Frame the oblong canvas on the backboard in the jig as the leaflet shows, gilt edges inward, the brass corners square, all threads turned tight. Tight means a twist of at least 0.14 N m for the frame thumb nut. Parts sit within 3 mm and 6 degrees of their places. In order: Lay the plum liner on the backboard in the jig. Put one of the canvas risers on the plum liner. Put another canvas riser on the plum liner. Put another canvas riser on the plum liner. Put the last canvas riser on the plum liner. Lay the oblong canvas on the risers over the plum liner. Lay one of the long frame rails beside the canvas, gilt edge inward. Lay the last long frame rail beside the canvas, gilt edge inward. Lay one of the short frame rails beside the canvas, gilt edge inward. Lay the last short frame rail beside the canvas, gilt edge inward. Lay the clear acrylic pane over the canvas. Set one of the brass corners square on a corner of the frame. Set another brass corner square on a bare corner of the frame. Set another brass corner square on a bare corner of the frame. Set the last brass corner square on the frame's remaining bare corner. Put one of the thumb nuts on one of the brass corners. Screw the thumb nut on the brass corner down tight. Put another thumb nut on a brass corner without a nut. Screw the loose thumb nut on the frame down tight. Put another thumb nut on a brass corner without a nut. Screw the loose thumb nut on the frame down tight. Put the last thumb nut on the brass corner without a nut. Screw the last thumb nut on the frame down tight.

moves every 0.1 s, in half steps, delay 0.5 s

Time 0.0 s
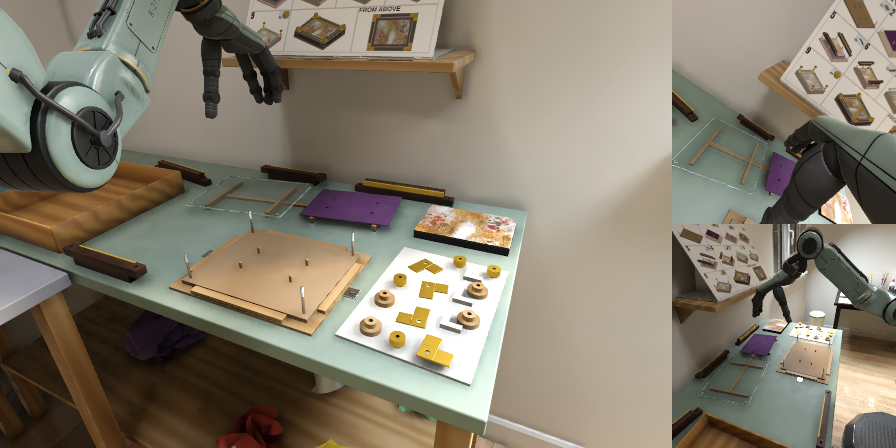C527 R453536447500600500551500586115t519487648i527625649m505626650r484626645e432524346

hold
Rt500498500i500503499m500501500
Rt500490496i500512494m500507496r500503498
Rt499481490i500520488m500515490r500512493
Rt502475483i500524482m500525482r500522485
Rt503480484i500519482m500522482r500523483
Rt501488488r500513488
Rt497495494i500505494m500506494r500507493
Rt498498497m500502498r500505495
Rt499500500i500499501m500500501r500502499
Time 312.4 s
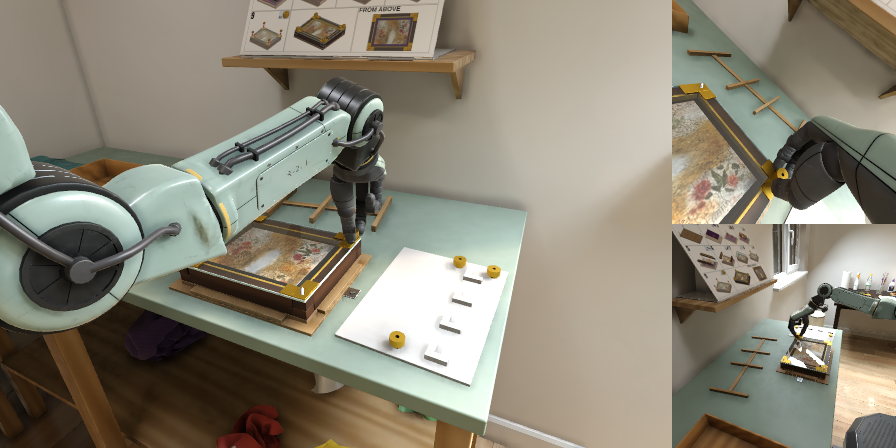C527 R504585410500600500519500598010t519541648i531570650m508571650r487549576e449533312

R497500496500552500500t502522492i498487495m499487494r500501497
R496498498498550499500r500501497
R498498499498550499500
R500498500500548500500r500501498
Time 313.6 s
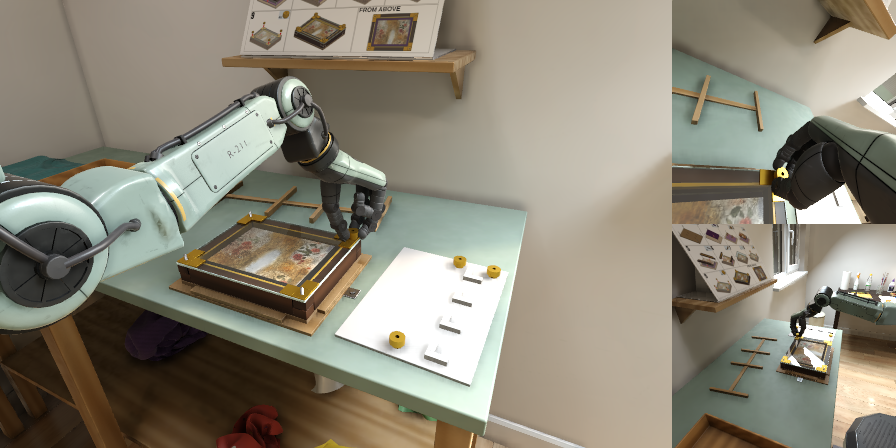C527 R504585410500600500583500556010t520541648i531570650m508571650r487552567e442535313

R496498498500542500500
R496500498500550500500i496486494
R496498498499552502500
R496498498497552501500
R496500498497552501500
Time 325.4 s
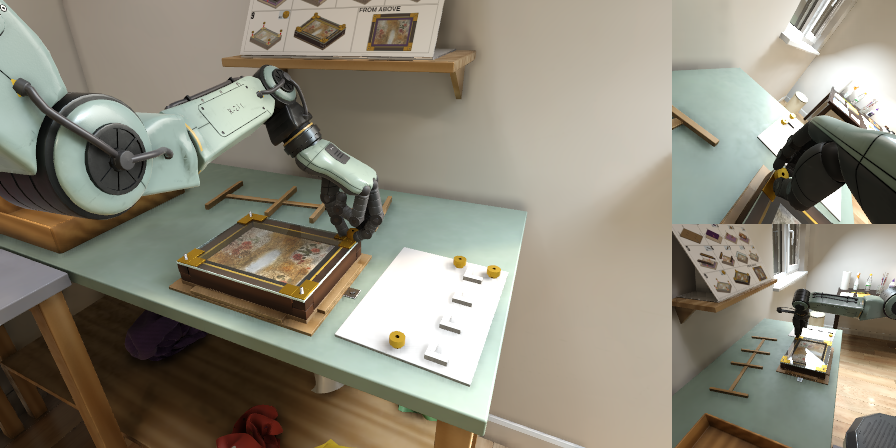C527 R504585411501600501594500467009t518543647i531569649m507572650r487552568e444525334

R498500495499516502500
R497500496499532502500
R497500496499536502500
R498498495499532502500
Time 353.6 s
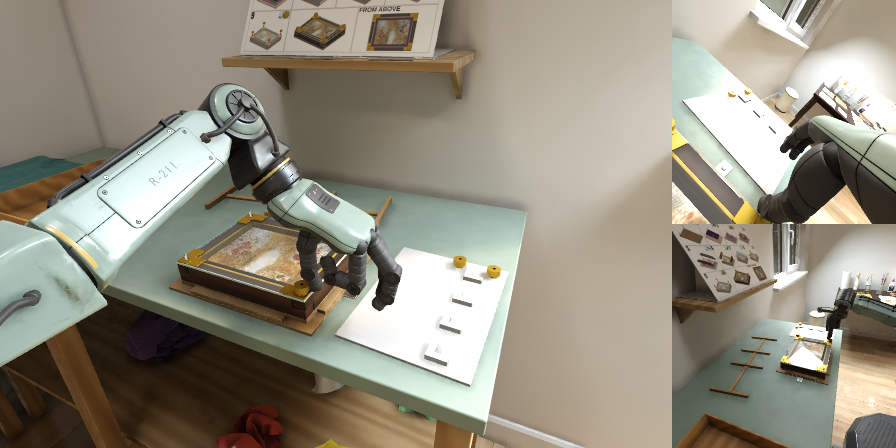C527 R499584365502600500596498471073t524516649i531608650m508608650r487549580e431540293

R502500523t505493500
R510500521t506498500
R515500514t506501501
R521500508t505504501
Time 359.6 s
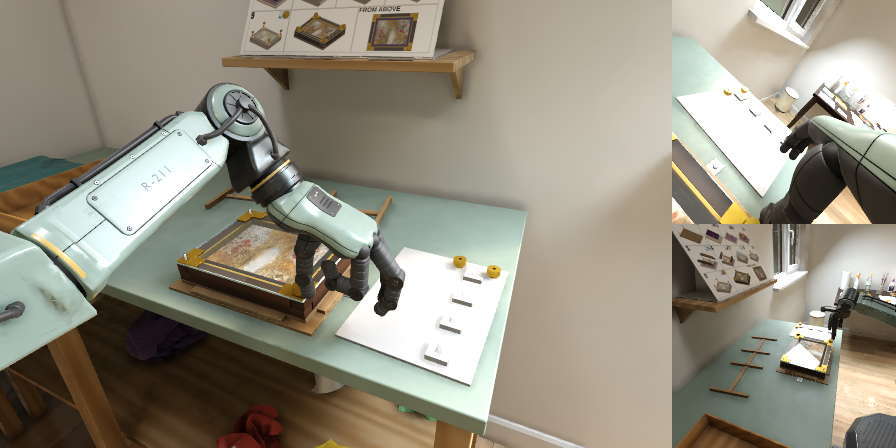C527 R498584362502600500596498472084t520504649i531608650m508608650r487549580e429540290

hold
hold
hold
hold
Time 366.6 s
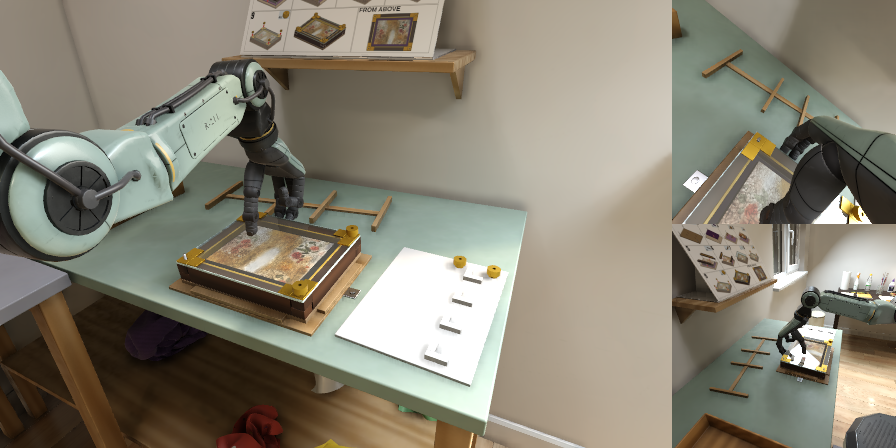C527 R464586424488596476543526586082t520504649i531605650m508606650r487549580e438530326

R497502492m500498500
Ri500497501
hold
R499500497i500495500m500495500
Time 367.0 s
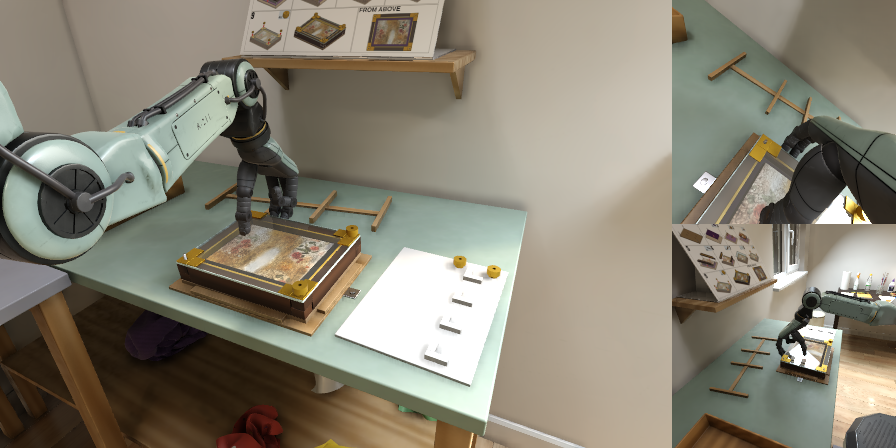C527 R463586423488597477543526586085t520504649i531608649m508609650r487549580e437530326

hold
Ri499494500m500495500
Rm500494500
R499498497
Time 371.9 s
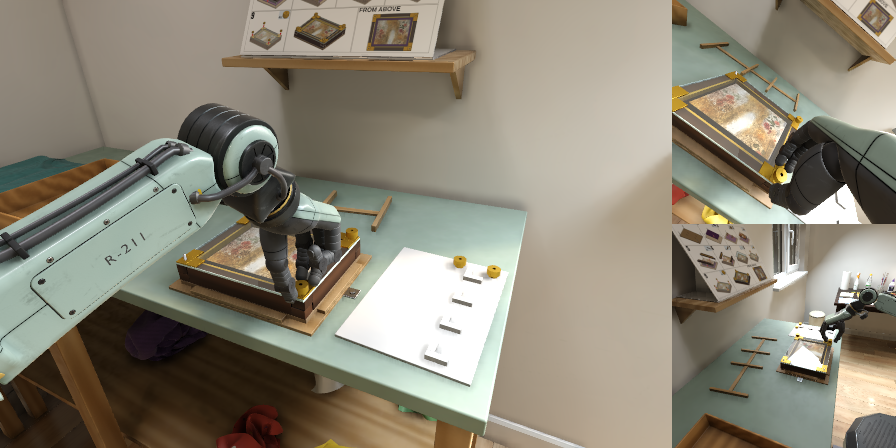C527 R484585371500600500544500590027t520533649i530579650m509579650r487549580e421541277

R501498503
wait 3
R500498496500476500500t499498500i500502500m500502500
R499498493500454500500
R501498494502444501500
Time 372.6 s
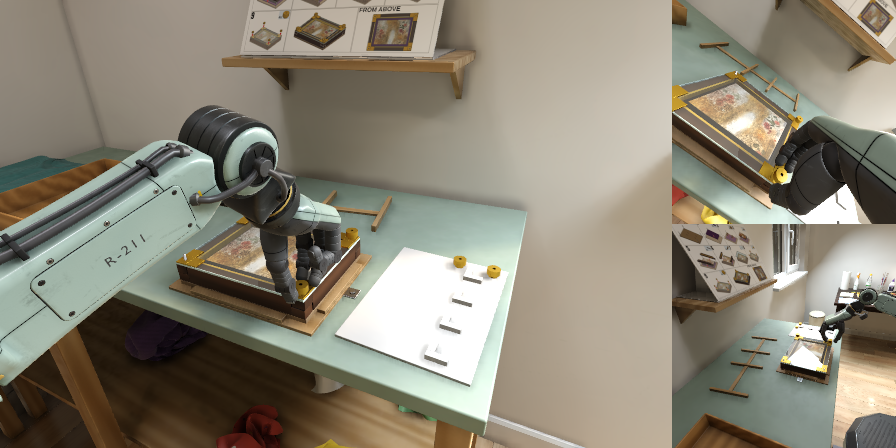C527 R484584371500600500544500590027t520533649i530579650m509579650r487549580e421541277

R503498499500436500500
R504496500500434500500
R504496502499434502500
R504498502499434502500
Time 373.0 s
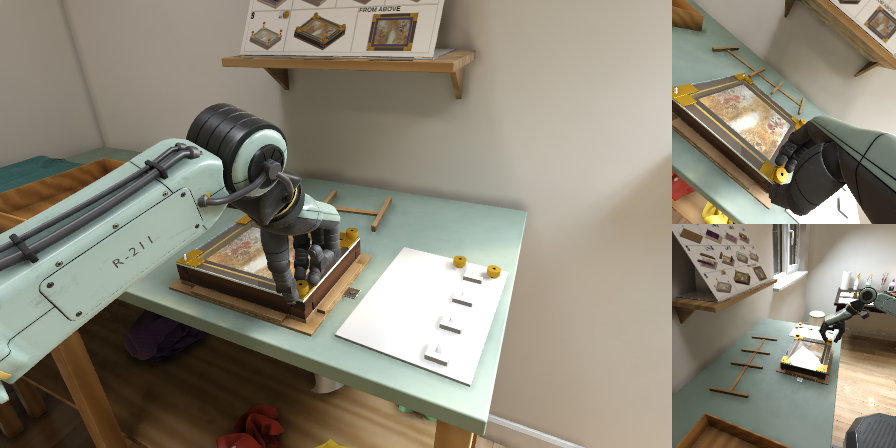C527 R484584370500600500528500596030t519532649i530580650m509581650r487549580e422541279

R505498503499434502500
R504498502499434502500
R504500502500434500500
R501500503498434499500
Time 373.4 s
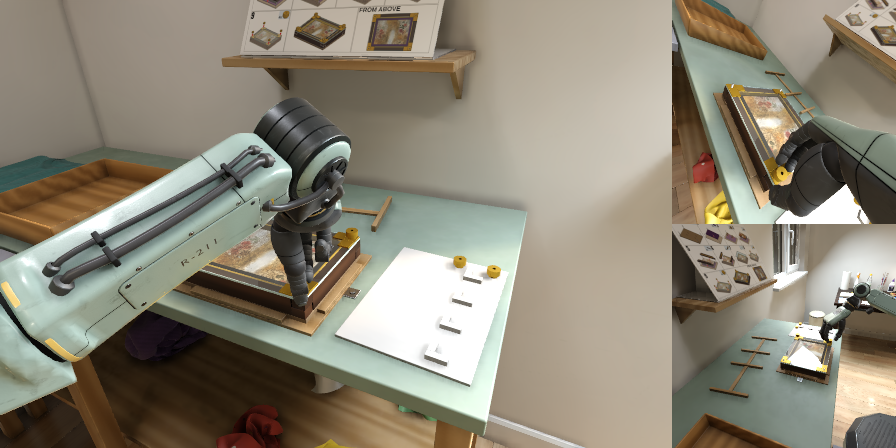C527 R485584370500600500479500598031t519531649i530581650m509581650r487549580e431541287

R497498505497434501500
R495498506497452501500
R498500504499480502500
hold
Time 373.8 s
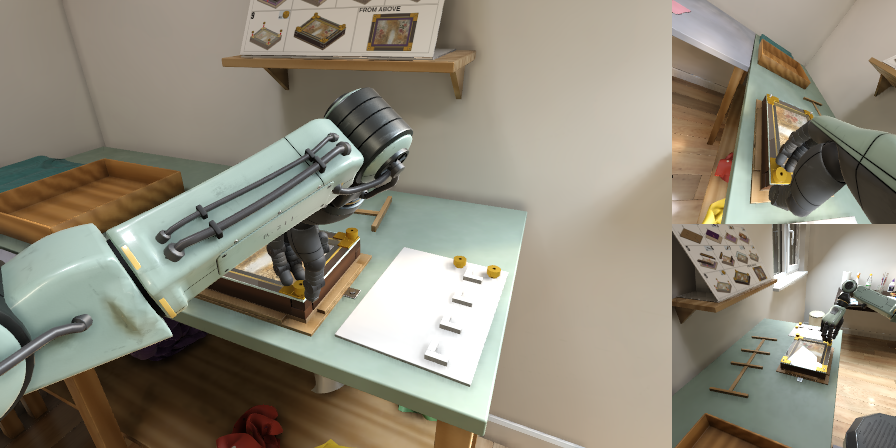C527 R485584370501600501434500575031t519531649i530581650m509581650r487549580e443538297

hold
R500498500
hold
hold
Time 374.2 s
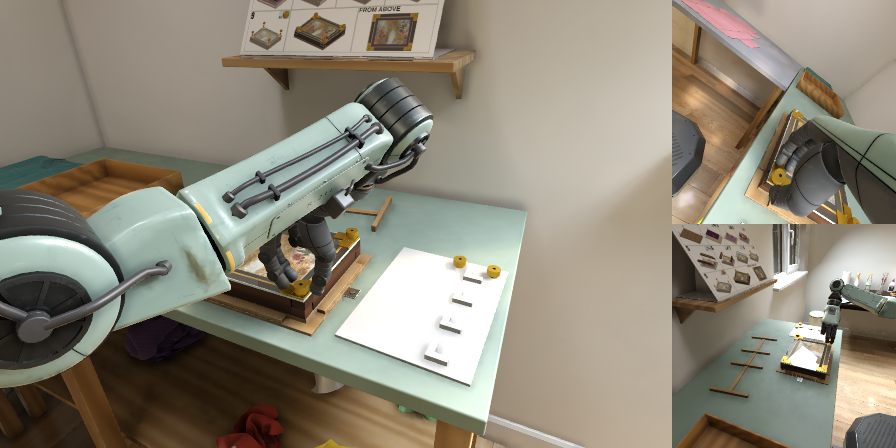C527 R485584371500600500412500548031t519531649i530581650m509581650r487549580e450535304

hold
Rt500501500i500501500m500499500
R500504500t500505500i500497500m500496500
R502508501t500506500i500496500m500495500
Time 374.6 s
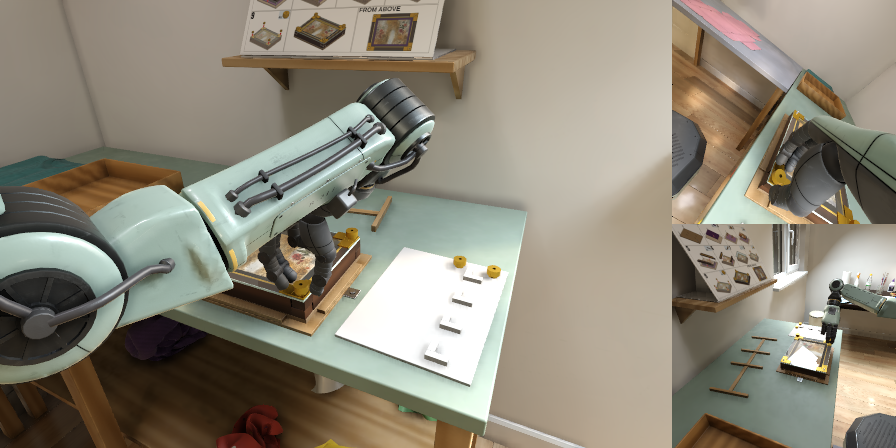C527 R485584371500600500412499548031t519531649i530581650m509581650r487549580e450535304

Rt500505500m500495500
Rt500504500i500496500m500495500
Rt500504500i500496500m500495500
Rt500504500i500496500m500494500
Rt500499500i500496500m500494500
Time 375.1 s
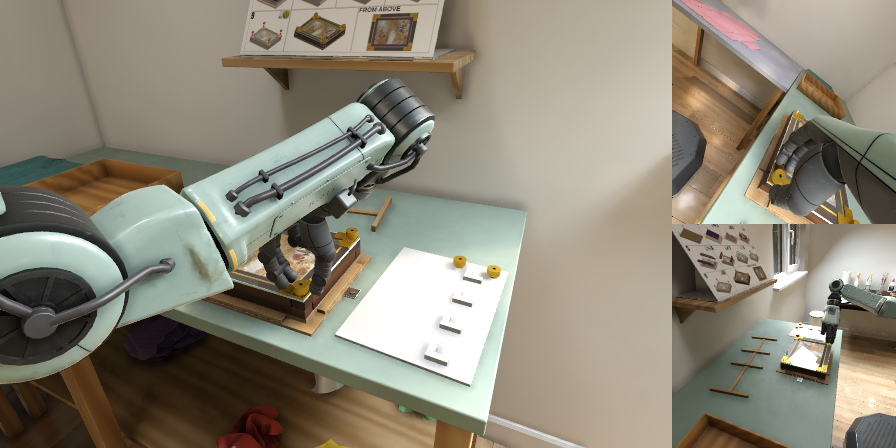C527 R485584371500600500412500548026t519534649i530580650m509579650r487549580e450535304

Ri500496500m499500499
Rt501510497i500497499m499495497r500500499
Rt502521494i499494498m499492496r500500496
hold
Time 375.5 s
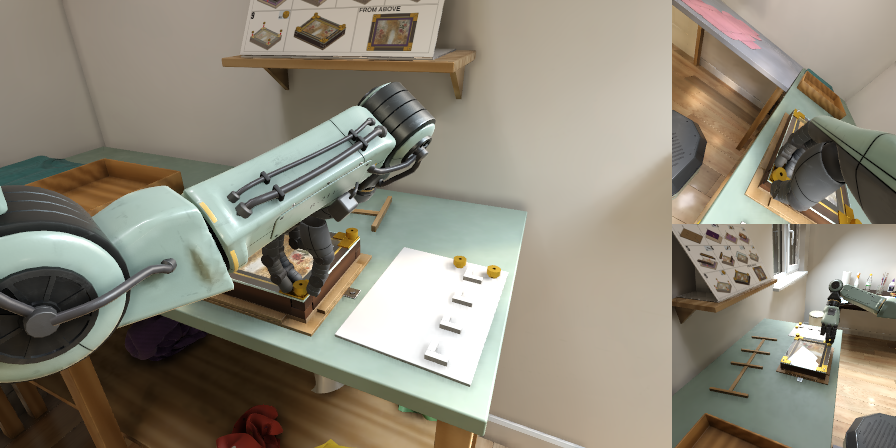C527 R485585371500600500412500548016t519538649i530575650m509573650r487549580e451535304

R500500500500502500500i499494498r500500496
R501500498500520500500t502517495i499493497m500492497r500500497
R502500496500540500500r500500497
R499500497500548500500t503518494i498491497m500492497r500500497
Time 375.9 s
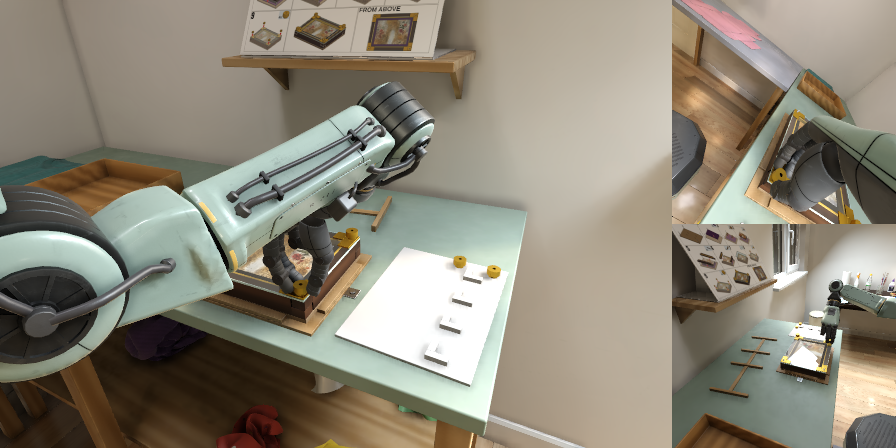C527 R485585371500600500412500548013t519539649i531572650m508571650r487549579e450535304

R499500497500548500500t504520493i498490497m499491496r500501497
R499500497500548500500t505522492i498489496m499490495r500501497
R498500499501548498500t505522492m499489495r500501497
R496500498501550498500i497488496
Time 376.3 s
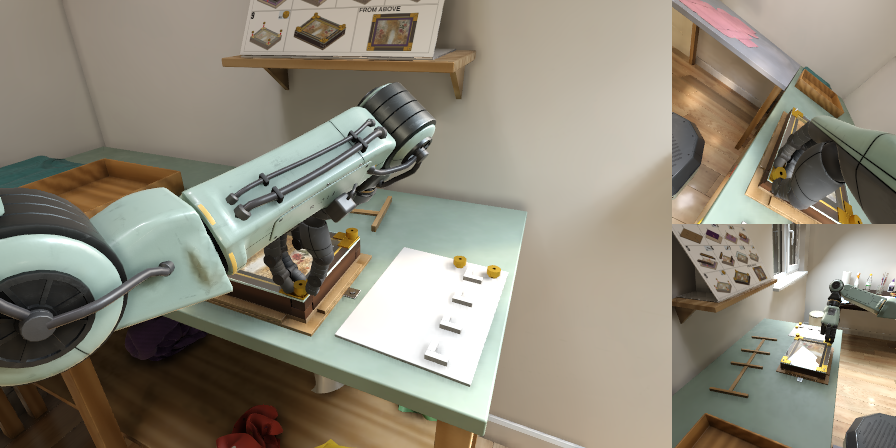C527 R485585371500600500418500557011t518541648i531573650m508570650r487549574e448536301

R496498498500550500500m500491496r500501498
R498498499500548500500
R498500499501548498500
R496498500501548498500
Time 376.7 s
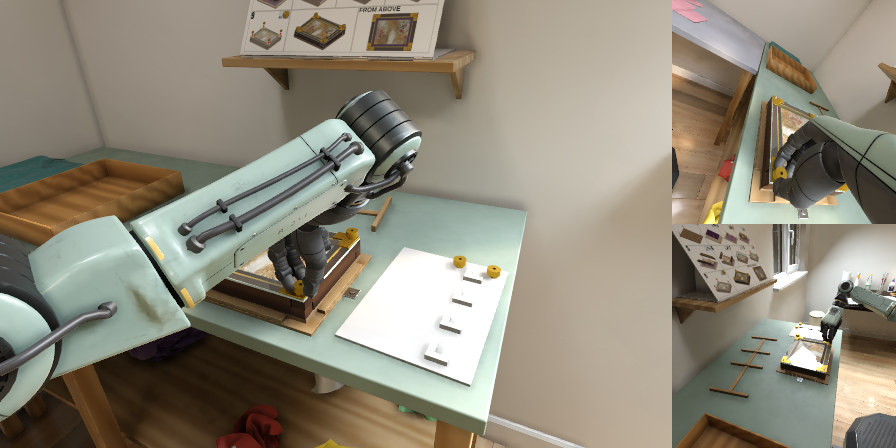C527 R485585371499600500444500583010t518542648i531573649m508569649r487550570e440539294

R497498501500548500500
R498498504500550500500
R498498504501546498500
R498498504501528498500t507523492r500501500
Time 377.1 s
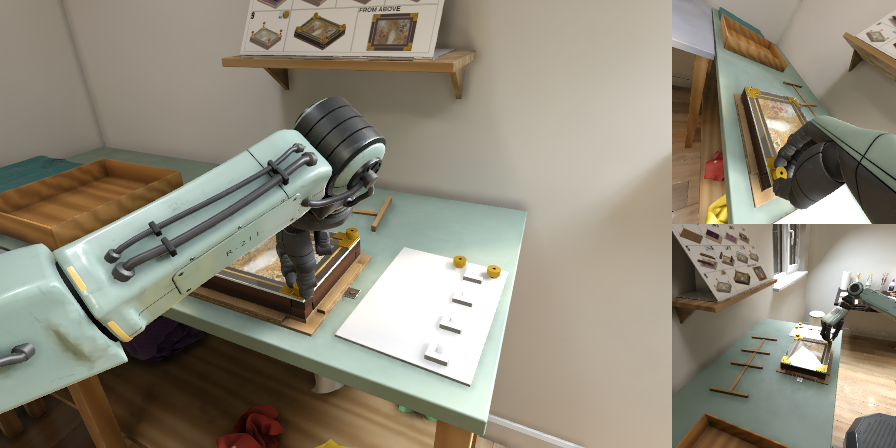C527 R485585371499600500478500598010t518542648i531573650m508569649r487551568e431541287

hold
hold
R499498502501522498500t507525491i498488496m500490496
R497498501501544498500t508527489i498487495m500490495
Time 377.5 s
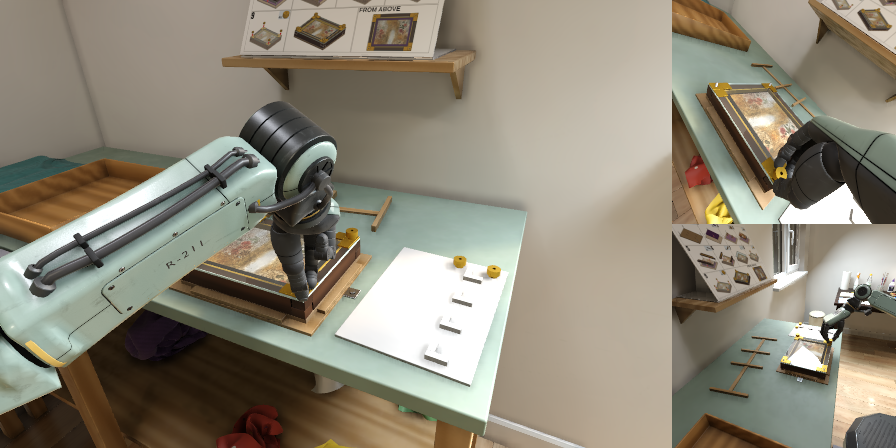C527 R485585371499600500515500599010t517542648i531572649m508569649r487551568e424541281

R496498500500552500500m499489495
R496500500500552500500i497486495
R496498503501550498500
R498498504501550498500
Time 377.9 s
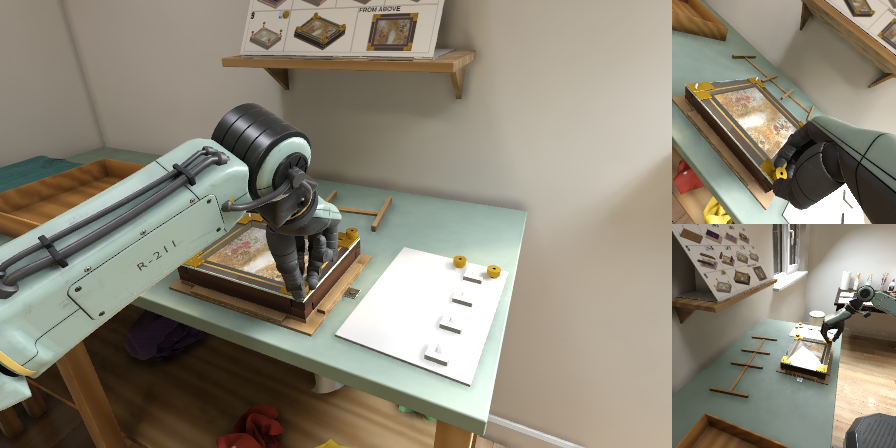C527 R485585371500600500525500597010t518541648i531572649m508569649r487552568e422541279

R500498504500552500500
R502498505500550500500
R502498505500530500500
hold
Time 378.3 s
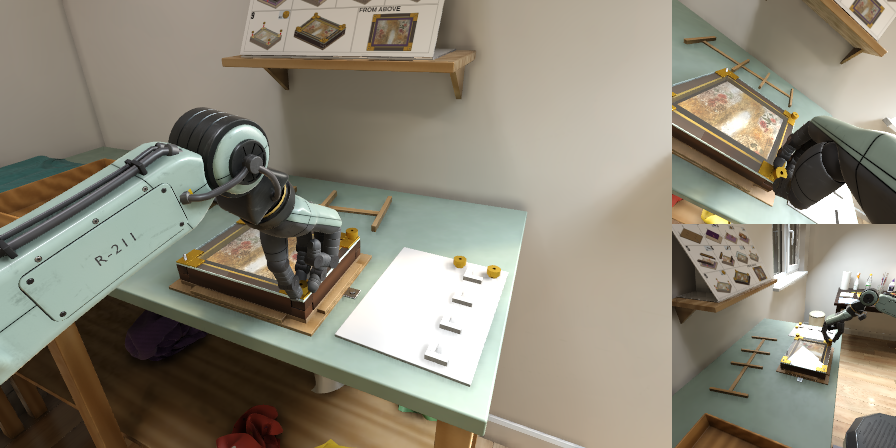C527 R484585370500600500560500580009t518543648i531573649m507569650r487552568e420540274

R503498504
hold
hold
R501498503500522500500
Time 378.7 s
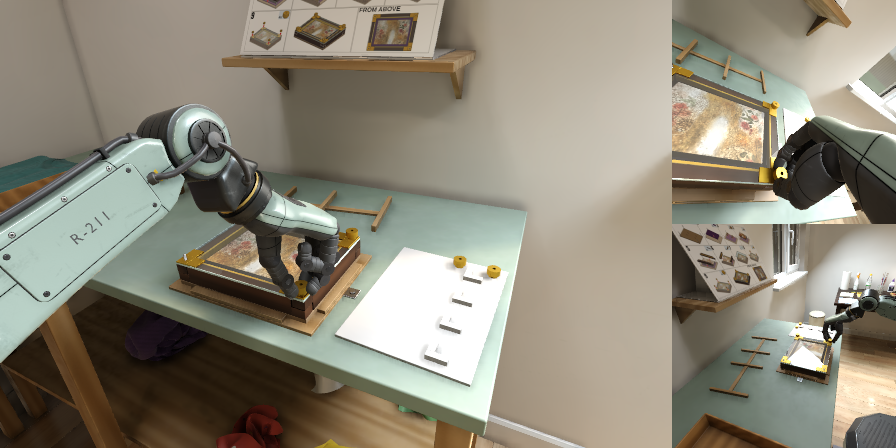C527 R484585371500600500584500554009t517542648i531571649m507569650r487552568e422540275

R497498501500544500500t510527490
R496498503500552500500
R499498502500552500500
R499498502498552499500
R501498503498552499500
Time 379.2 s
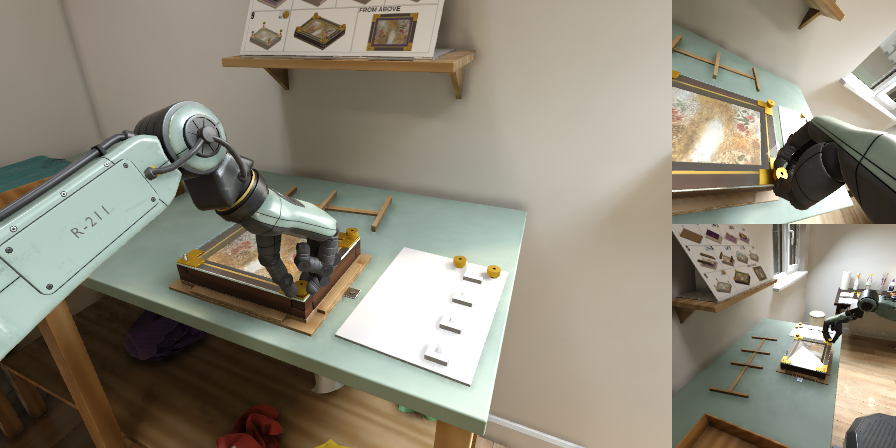C527 R484585371500600500586500551009t517542648i531571649m507569650r487552568e422541276

R503500504499552502500
R504498502499548502500
R504498500500530500500
hold
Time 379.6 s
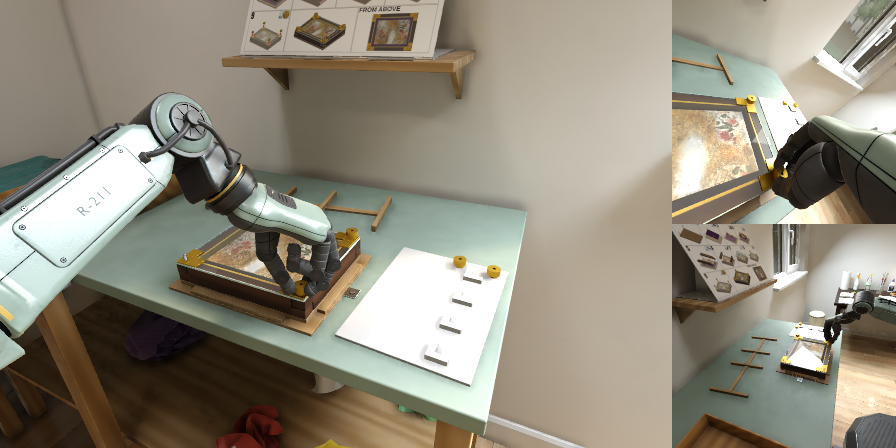C527 R484585371500600501598500520009t519543648i531571649m507570650r487552568e425541281

hold
R502498501499516502500
R500500500499530502500
R502500501498534499500
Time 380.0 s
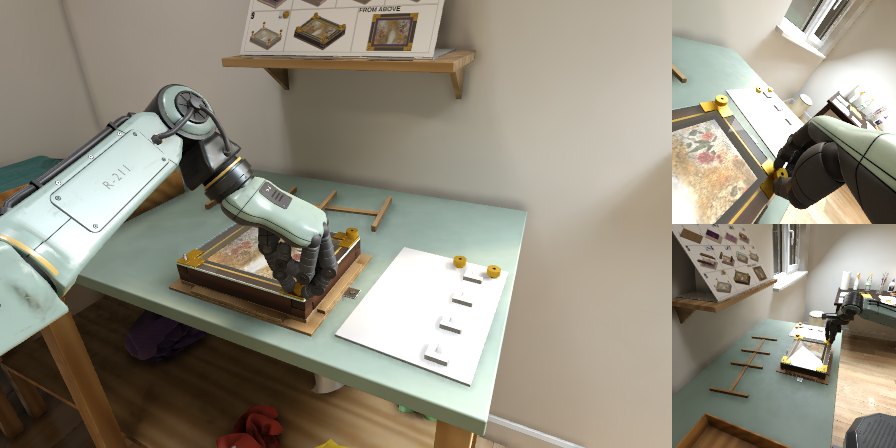C527 R484585371500600501598500479009t518542648i531571649m507571650r487552568e428540292

R503498499498532499500t510526490m500486494
R503498499500520500500
hold
hold
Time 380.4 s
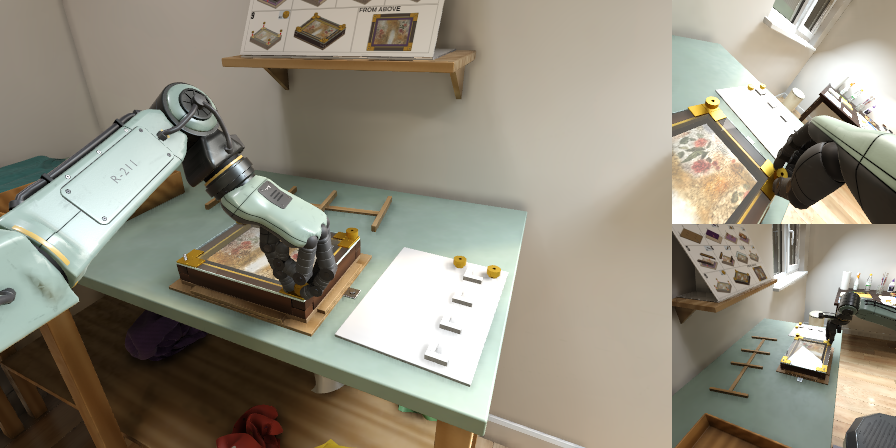C527 R484585372500600501595500470009t517542648i531570649m507571650r487552568e429540296

R501500498500502500500t509520493i498491496m500489495
Rt503507498i499497499m500496498
Rt500499500i500501500m499500500
Rm499500500
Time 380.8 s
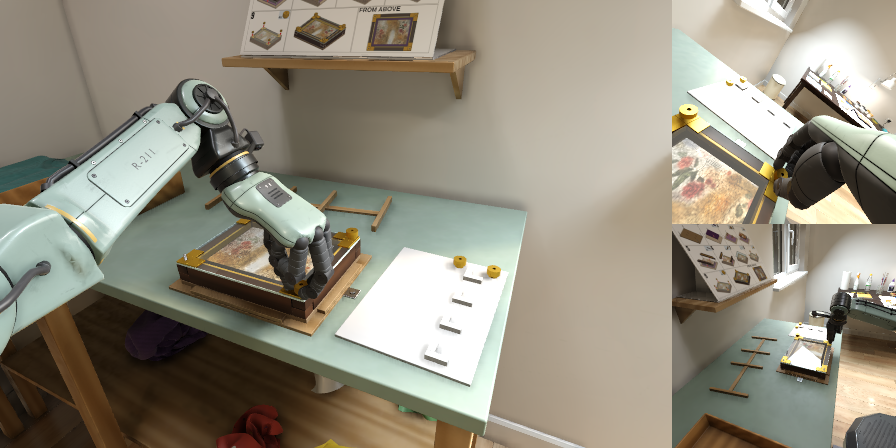C527 R484585372500600500588500453009t517542648i531570649m508571650r487552568e431539300

Rt501500500i500501500m500501500
Rt501500500i500501500
Rt501498500i500503500m500503500
Rt502493500i500508500m500508500r500499503
Rt504492500i499510501m500506500r500499506
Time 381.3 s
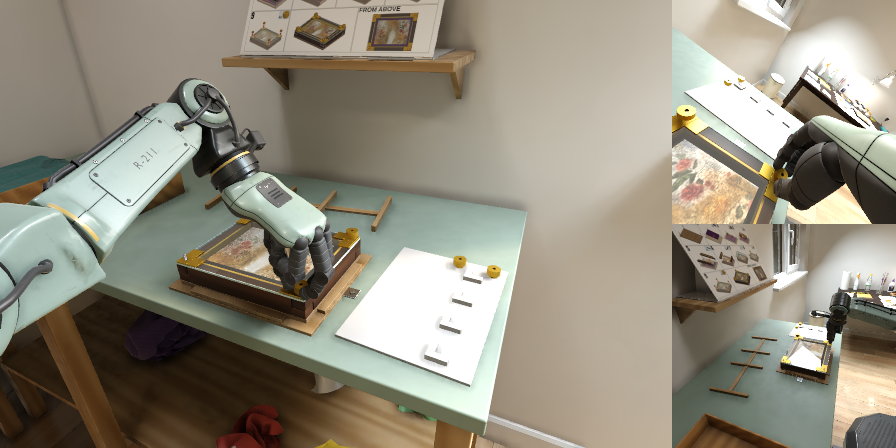C527 R484585372500600500588500453012t515540648i531571649m507572650r487552568e431539300

Rt503496500i499506500r500499506
R502496501i499500500r500499506
R511480505500496500500r500498505
R525466513500492500500r500498505
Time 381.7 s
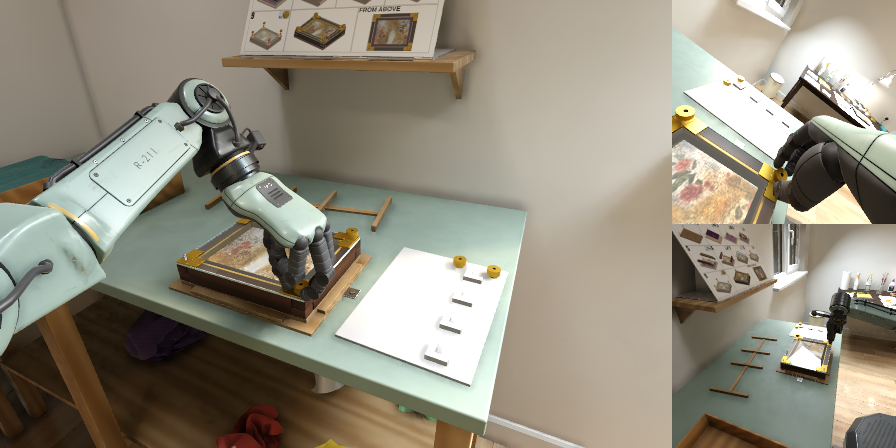C527 R484585371500600500588500452020t516537648i531575649m508576650r487551568e431539300

R554474527500484500500
R581490539500476500500
R592502544500472500500
R593506547500470500500
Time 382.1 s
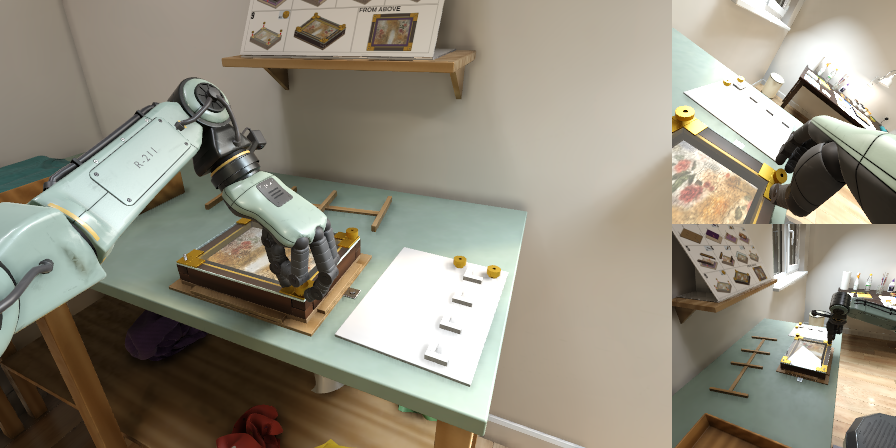C527 R485583372500600500589500454028t519533648i530580649m508580650r487549577e431539301

R591506546501470498500
R590506543504470497500
R590508543503470499500
R591510546501472498500
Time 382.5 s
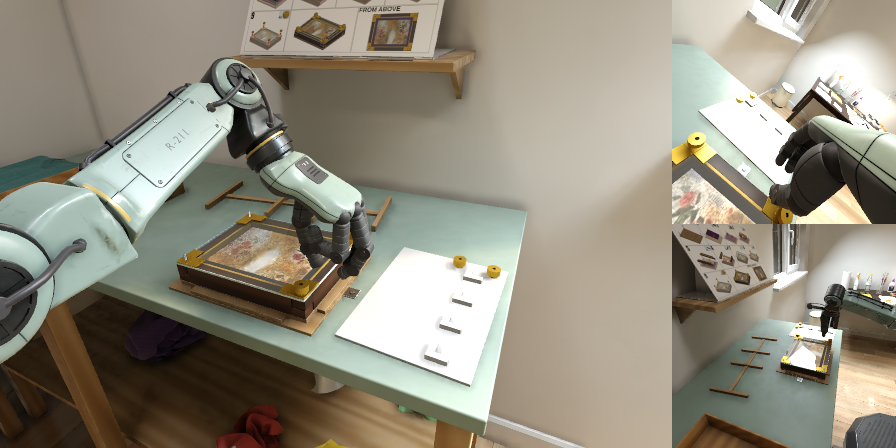C527 R498580378500600500594500466027t519533648i530579649m508580650r487548579e435538306

R591508546502472496500
R591510546504470497500
R590512543503470499500
R585516540503474499500
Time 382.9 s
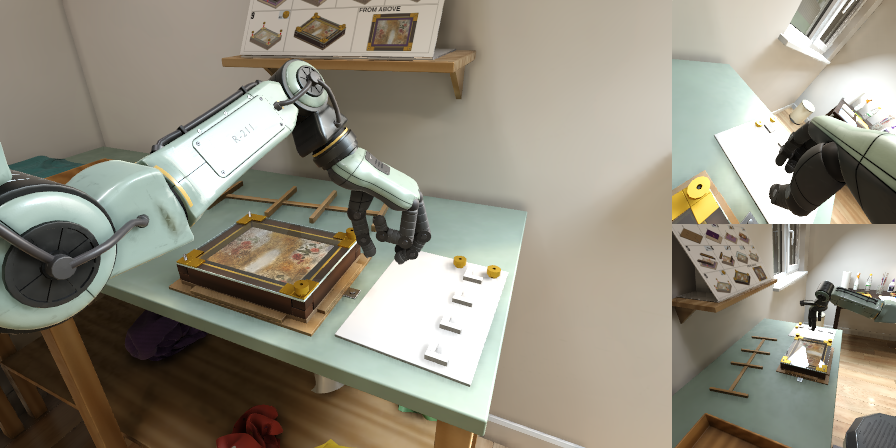C527 R519581388499600500599501488027t519533648i530579649m508580650r487548580e443534313

R563524531504482497500
R536530518502488496500
R513520506
hold
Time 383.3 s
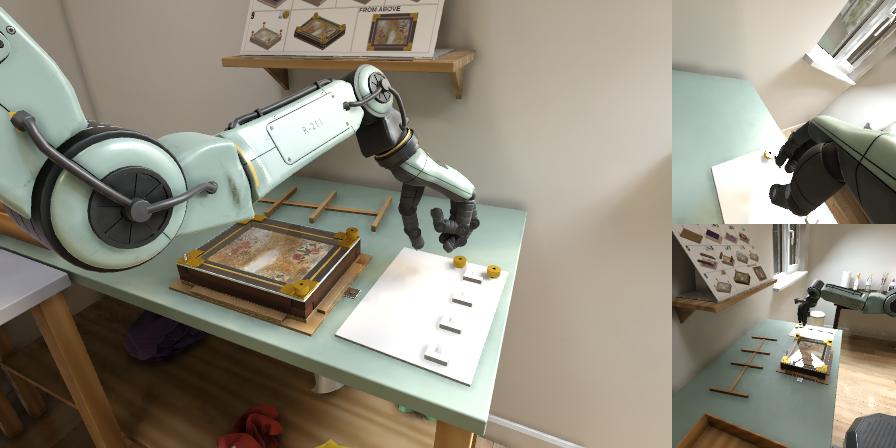C527 R539584398499600499599501511027t519533648i530579649m508580650r487548580e455528322

R497500501503500499500
hold
hold
hold
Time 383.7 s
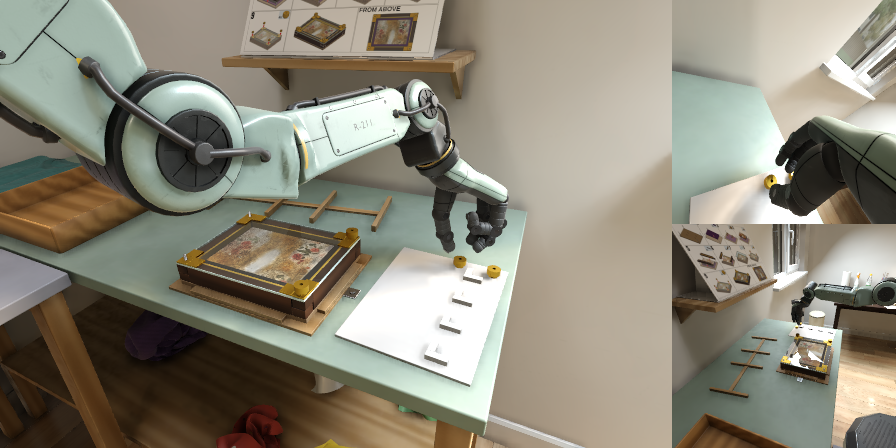C527 R551589403500600499597501523027t519533648i530579649m508580650r487548580e466520328

hold
R498518499
R497536501
R499538502
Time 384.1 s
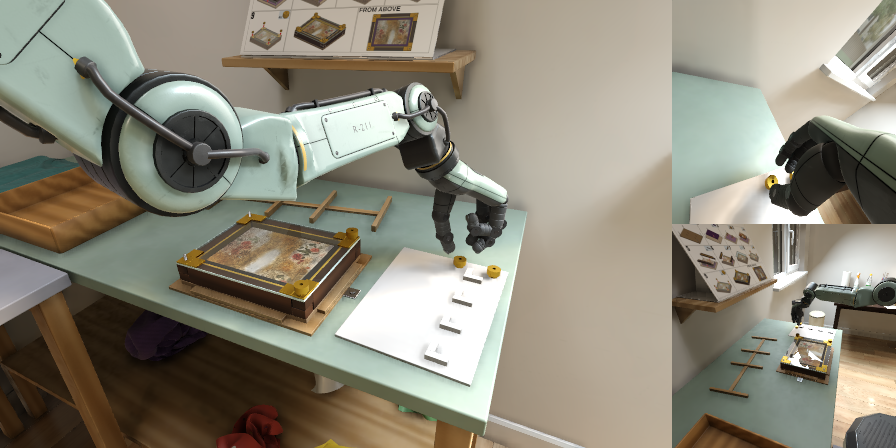C527 R551589403500600500597500523027t519533648i530579649m508580650r487548580e466520328

R500528500
R499516497
R498504499500500500500
Rt500502500m500498499
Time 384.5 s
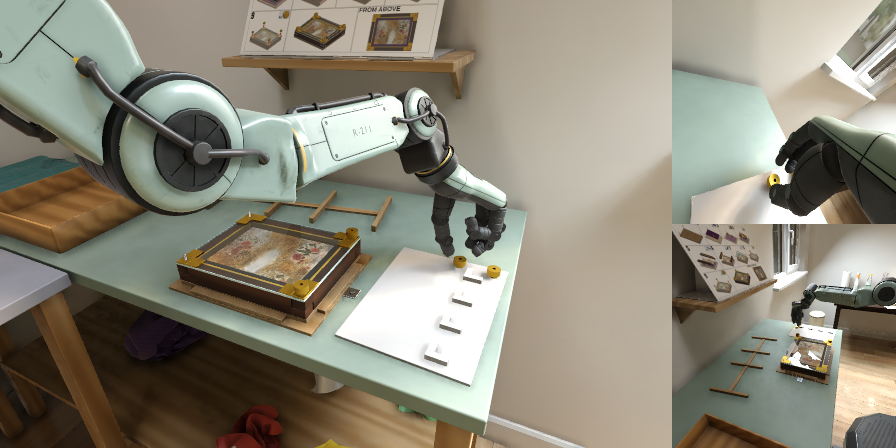C527 R551593403500600500597500523027t519533648i530579649m508580650r487548580e466520329

R500502500t501507499i500498500m500496499r500501497
Rt501511498i500496499m500494498r500500496
Rt500498500i501500500m501502500r500500501
Rt499496501i500501501m501500501
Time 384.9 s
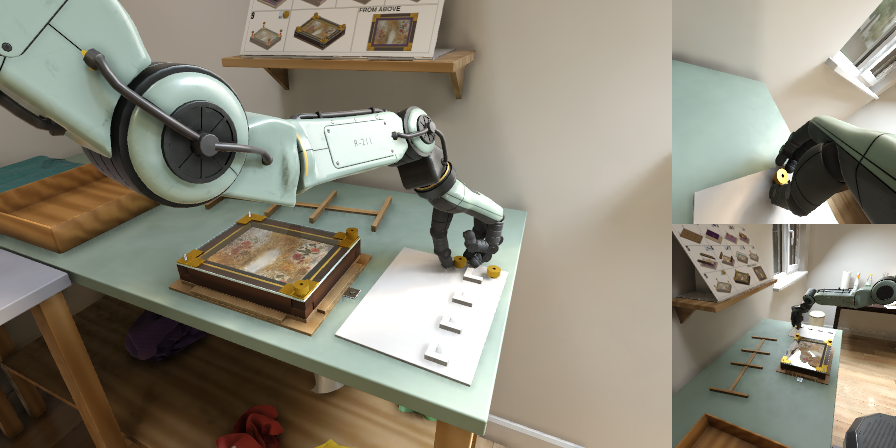C527 R551597403500600500597500523027t519533648i530579649m508579650r487548580e467519329

Ri500498501m500502501
Rt500497501
Ri500495500
Rt500499501i500499500
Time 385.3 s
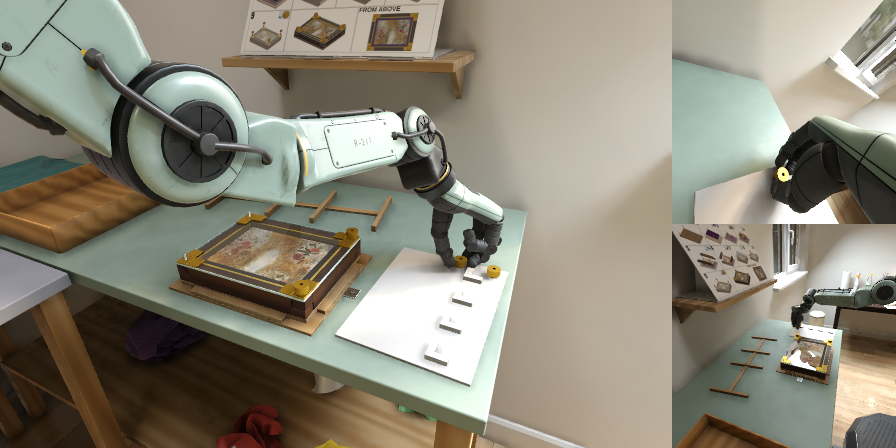C527 R551597403500600500597500524017t520540647i530577649m508575649r487549577e467519329

Rt500503499i500498499m500498499r500500499
R498498499t500506499i500497499m500496499r500500497
R500482500t501507498i500497499m500496499r500500496
R496460500t501506499m500497499r500500496
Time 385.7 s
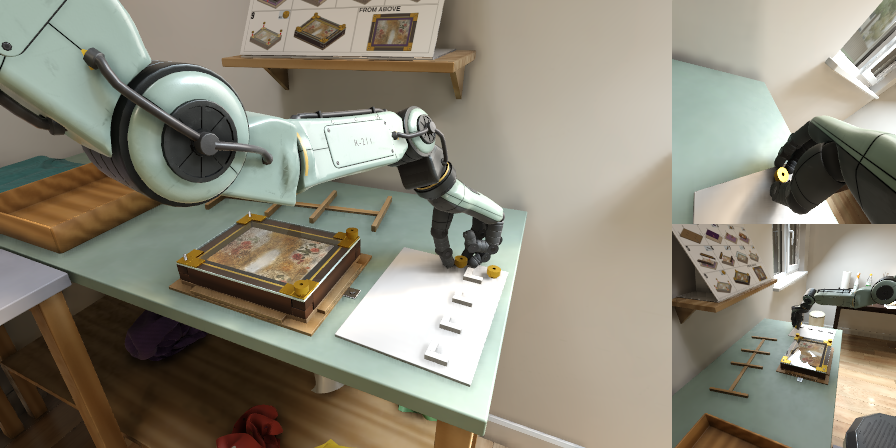C527 R551597403500600500597500523022t519535648i531575650m508578650r487548580e467519329

R474450498t500505499i499497499m500497499r500500497
R449450495t500506499m500496499r500500497
R425458494i499496499r500500497
R407472494t501506498r500501497
R399484492t501507498m500496499r500501497
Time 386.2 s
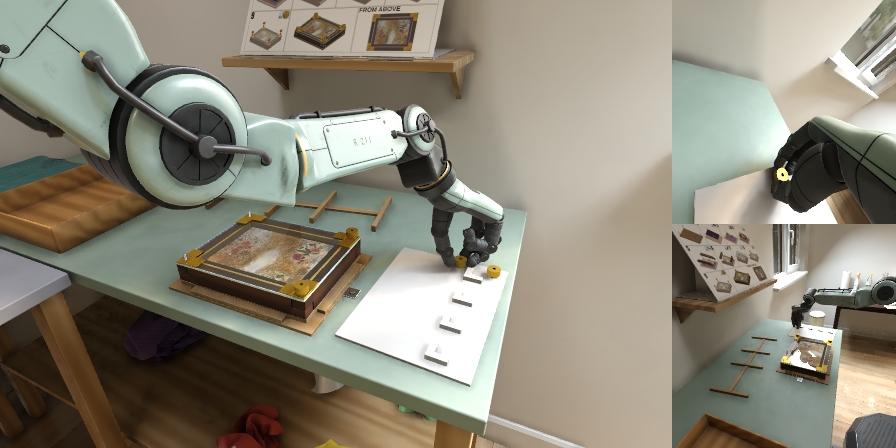C527 R551595403500600500597500523015t520539648i531573649m508575649r487549577e467520329

R397492491r500501497
R397494491r500501497
R397494491
R396494493t500507498r500502499
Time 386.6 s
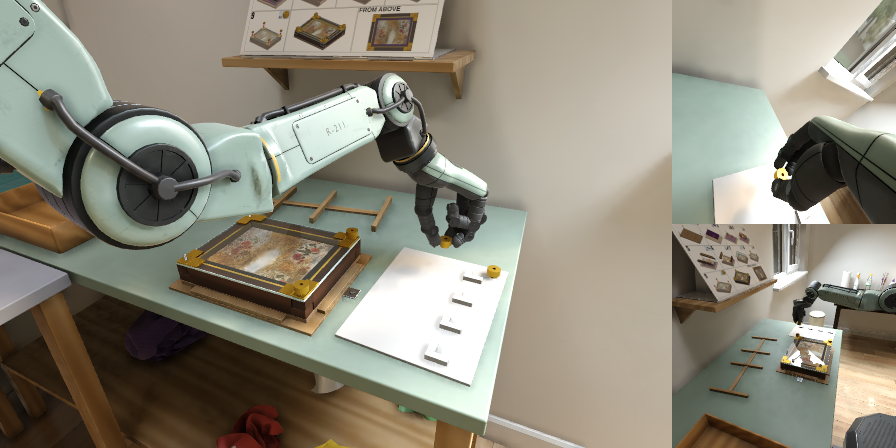C527 R540585403500600501597499523013t520540648i530572649m508574649r487549573e458526323

R394496492
R395494490
R395494490
R396494493
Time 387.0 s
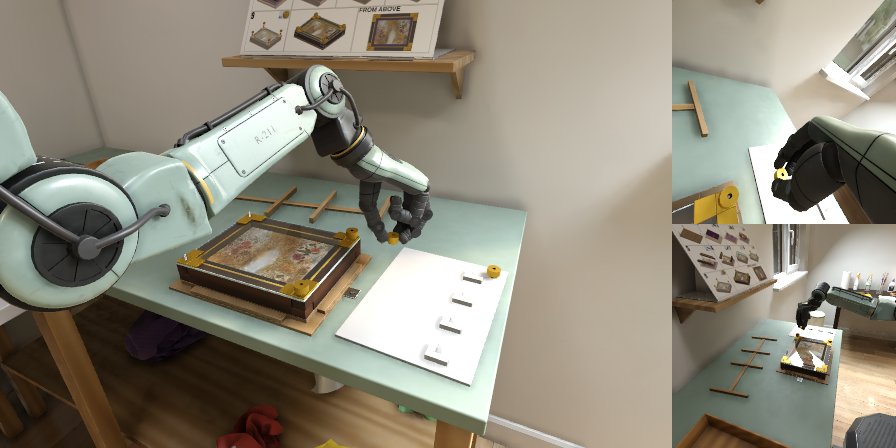C527 R518582401501600501597499523013t520541648i530572649m508574649r487550569e445533315

R396494493
R396494493
R394496492
R394494492
